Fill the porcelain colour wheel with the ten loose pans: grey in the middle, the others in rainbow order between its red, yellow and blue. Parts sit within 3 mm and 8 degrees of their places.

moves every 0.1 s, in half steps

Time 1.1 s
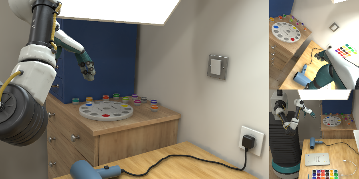C514 R458538433500600500582500557096t515488623i521606624m504606625r487607622l472604602e449543363

R496496502
Rm500498500
Ri498500500m500481499r500489501l500498501
Ri496500500m500456485r500458494l502476507
Ri495500500m502446462r502437467l506446496
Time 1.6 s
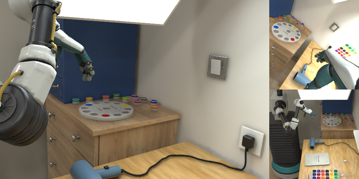C514 R457538433500600500582500557091t515488623i519605624m504582622r487589622l472597606e449543363

Rm502460457r503451448l507440468
Ri498500500m502484470l505463455
Rl501490466
Rm500499494l500500486
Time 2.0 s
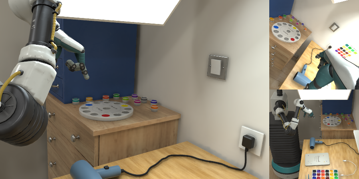C514 R457538433500600500582500557072t515488623i515605624m506544579r490540571l479538566e449543363

Rm500500496r500500495l500501494
R498498503m500500497
R500504512505504503500r500500498
R505512526515508506500r500500499
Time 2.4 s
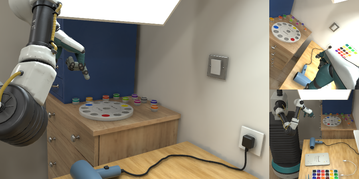C514 R458539433499600501582500557072t515488623i515606624m506544575r490540567l479539560e449543363

R510524543525516512500
R513536556534522518500
R516546567540528523500
R520554572544532528500
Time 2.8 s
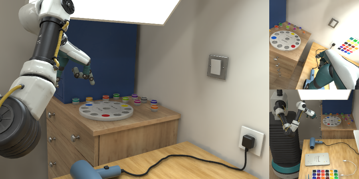C514 R460546444489597522589500545072t515488623i515606624m506544575r490540566l479539560e446550363

R521560570549536531500
R520566565550540534500
R518568557548540533500
R517568547545540534500
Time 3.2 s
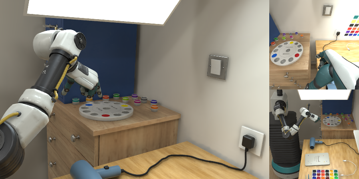C514 R464558458479581554597510523072t515488623i515606624m506544575r490540566l479539560e437562362

R514564536540536530500
R508554526536532526500
R504544516527526521500
R501530510520520514500
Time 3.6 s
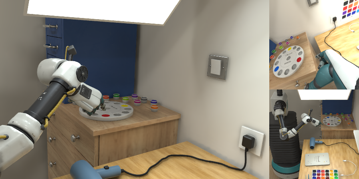C514 R466569464479561576597525506072t515488623i515606624m506544575r490540566l479539560e428569359

R500516504511510509500
hold
R499500502
hold
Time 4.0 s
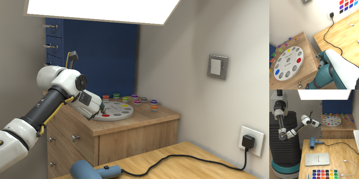C514 R466571465480557580596529503072t515488623i515606624m506544575r490540566l479539560e426570358

hold
R497496501
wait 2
R497496501502502501500
R497496501504504505500
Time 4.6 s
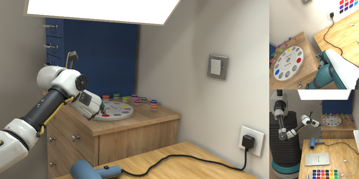C514 R466571465480557580596529503072t515488623i515606624m506544575r490540566l479539560e426570358

R498494499507506509500
R501494498512508512500
R502492497518510517500
R504490493522512522500
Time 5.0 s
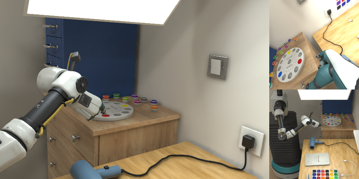C514 R467570464481549585593536500072t515488623i515606624m506544575r490540566l479539560e426568355

R507488492525516529500
R511484490529518533500
R515482486533522538500
R520476482537526543500
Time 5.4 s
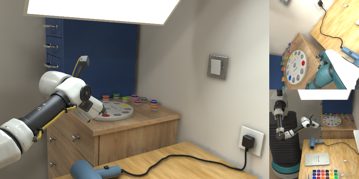C514 R469567463483528594583556498072t515488623i515606624m506544575r490540566l479539560e426562349

R528474477540530547500
R537470473542534550500
R547468467546538552500
R556464463550542557500
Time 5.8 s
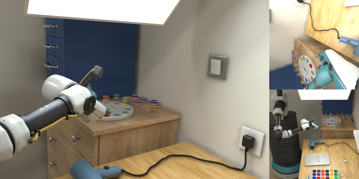C514 R477560457501497600559581502072t515488623i515606624m506544575r490540566l479539560e426551340

R566462455552546558500
R574462449553548559500
R583462442556552558500
R590462437562554557500
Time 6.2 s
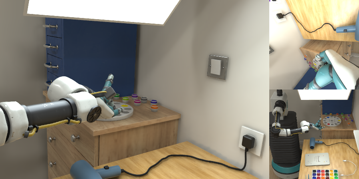C514 R491554449533474591530594516072t515488623i515606624m506544575r490540566l479539560e428535335

R592462434562554553500
R595462428564556549500e516432500
R596462424565556543500e522426506
R592460422567556537500
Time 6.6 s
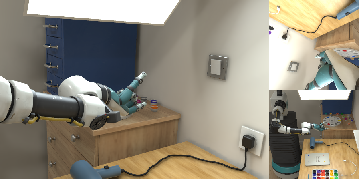C514 R514546432577462552507585552072t515488623i515606624m506544575r490540566l479539560e432520334

R588462422568554531500
R581462422566552525500
R574458425566550518500
R567458430564546510500
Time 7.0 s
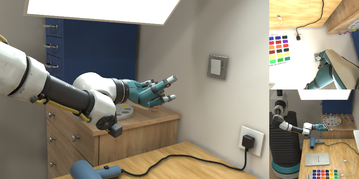C514 R532539414594466504517557581072t515488623i515606624m506544575r490540566l479539560e437507339

R558458437561542503500
R550458443558538499500
R540458452554534495500
R533458459550530490500
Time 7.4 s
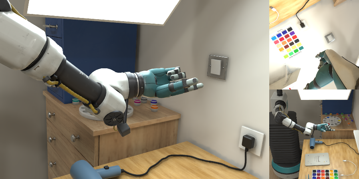C514 R543532402591473468539523589072t515488623i515606624m506544575r490540566l479539560e442498347

R526460467545526487500
R521464473541522485500
R515468479535518484500
R509470484530514485500
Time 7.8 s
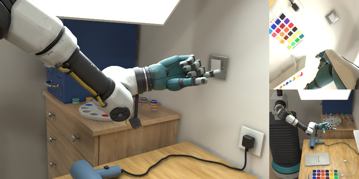C514 R548526395582478447553493585072t515488623i515606624m506544575r490540566l479539560e446492355

R504474489524510486500
R502478492519508488500
R501482494514506492500
R499488497509504493500
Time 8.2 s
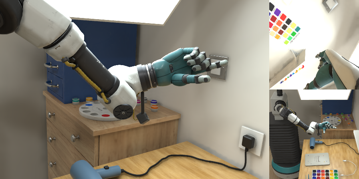C514 R549522393577480439557478579072t515488623i515606624m506544575r490540566l479539560e448490359

R498492499
hold
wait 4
R495494501
R494492503
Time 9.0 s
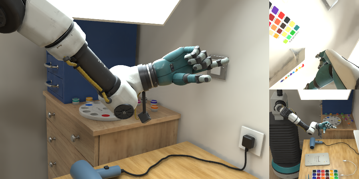C514 R550522392576479439557476579072t515488623i515606624m506544575r490540566l479539560e449490360

hold
R495494501
hold
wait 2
R498496496502500501500
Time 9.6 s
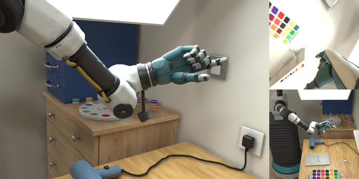C514 R549521393576479439557476579072t515488623i515606624m506544575r490540566l479539560e448489359

R495496488502504501500
R493498473503508502500
R490500457504512505500
R489506440507516509500
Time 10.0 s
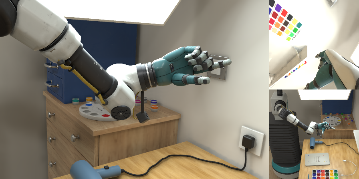C514 R548522388574482435561475575072t515488623i515606624m506544575r490540566l479539560e447491356

R484512428508520510500
R479520421510522511500
R474528418512524514500
R471538418515524518500
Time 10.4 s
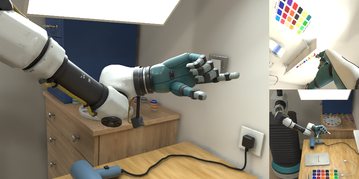C514 R545527372565492424573476564072t515488623i515606624m506544575r490540566l479539560e442498346

R467550425517522522500
R464560435519520523500
R463568448520516526500
R463574464522512527500
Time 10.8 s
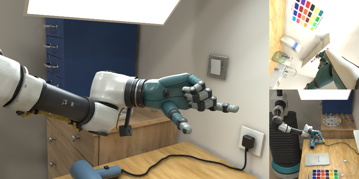C514 R538541358553514416585483550072t515488623i515606624m506544575r490540566l479539560e435513336

R464578481524508526500
R466578499524504526500
R470572515525500524500e473590498
R474568529524496523500e477590507
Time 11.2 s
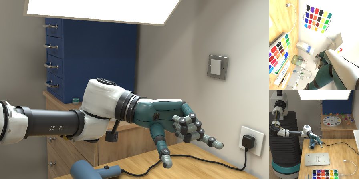C514 R532557358546537419588490546072t515488623i515606624m506544575r490540566l479539560e428531334

R477560540523494520500e477584515
R481552544520492517500e482578519
R484540546518490513500e487566522
R488532544515490511500e491554520
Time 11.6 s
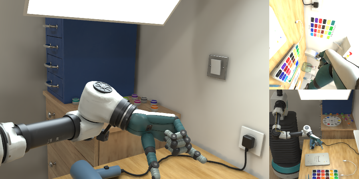C514 R529568366546552428586493550072t515488623i515606624m506544575r490540566l479539560e425546337

R490522536512492507500e494540518
R493516528509494505500
R496506519505496503500
R497500510
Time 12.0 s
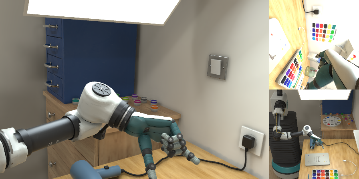C514 R528571371546557432585494553072t515488623i515606624m506544575r490540566l479539560e424553340

hold
hold
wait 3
R499496502
hold
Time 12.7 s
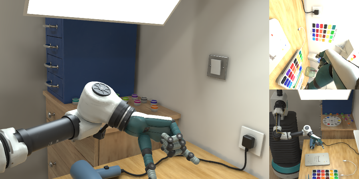C514 R528571371546557432585494553072t515488623i515606624m506544575r490540566l479539560e424553340

hold
R499498502
hold
B500501501
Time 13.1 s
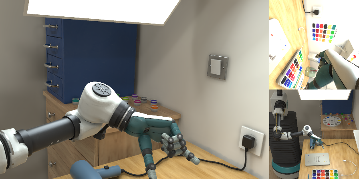C514 R528572371546557432585494553072t515488623i515606624m506544575r490540566l479539560e424554341

B503507507
B508520519
B514534532
B518545543
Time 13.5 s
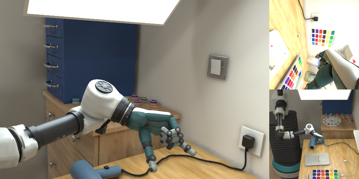C514 R529572387550557435582493557072t515488623i515606624m506544575r490540566l479539560e427554353

B520553551
B521556554
B521555552
B519549547
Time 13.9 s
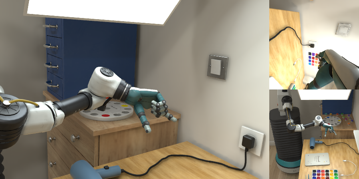C514 R526571440559557443572494569072t515488623i515606624m506544575r490540566l479539560e431554389

B515539538
B510527527
B505513513
hold
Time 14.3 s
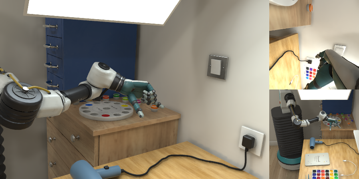C514 R522571468564557448567494574072t515488623i515606624m506544575r490540566l479539560e431553408

hold
hold
hold
hold
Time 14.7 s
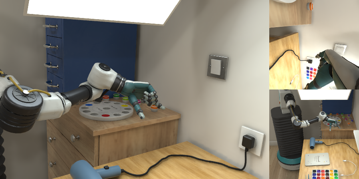C514 R523572466563557448567494574072t515488623i515606624m506544575r490540566l479539560e431554408

hold
hold
hold
R500498512504504505500t500510502i500490502
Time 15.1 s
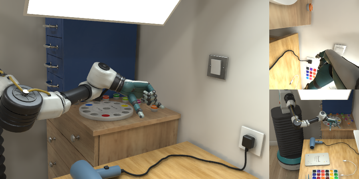C514 R522572466563557448567494574072t515488623i515606624m506544575r490540566l479539560e431554408

R502498529508508510500t500512501i500489501
R504500549514512515500t500513501i500486501
R507502562515514518500t500510500i500488500
R509502572518514520500t500511500i500488500
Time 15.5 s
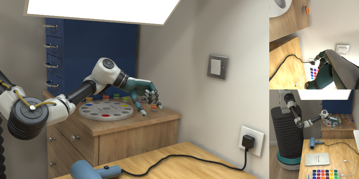C514 R523573474554567449572494569049t515503625i515589626m506544575r490540566l479539560e431568426

R508504577521514519500t500511500i500489500
R508504577521516519500t500510500i500489500
R508504577520516517500t500510500i500495500
R508504577520516517500t500498500i500499500
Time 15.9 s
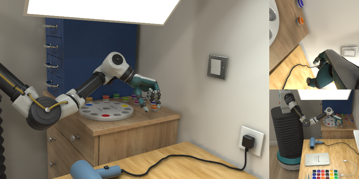C514 R525575489539580454580496560029t515516625i515576626m506544575r490540566l479539560e432572453

R508504577522516518500t500502499i500494499m500500499r500501499l500500499
R508504574523516516500t500503500i500498500m500499500r500501500l501500500
R508504574524516514500m500499500
R508504574524516514500t500503500i500497500m501500500
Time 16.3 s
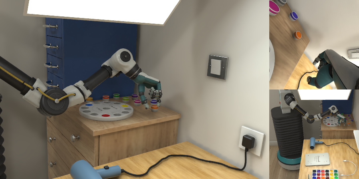C514 R526577504525590463586497551025t515518625i516574625m506543574r490541566l479539560e434568471

R508502574524516514500t500508499i500491499m500500498r500500498l500500498
R508500574524516514500t500501500i500501500m500501500r500499500l499500500
R508500574525516512500
R508498574526516511500r500500501l500500501
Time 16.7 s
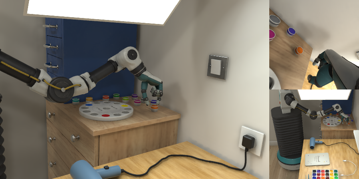C514 R528578519512596476591499541022t515521624i516572625m506544574r490540566l478539559e435559483

R507498571526516511500
R505500566527516509500
R505504559527516509500
R503510546522514506500
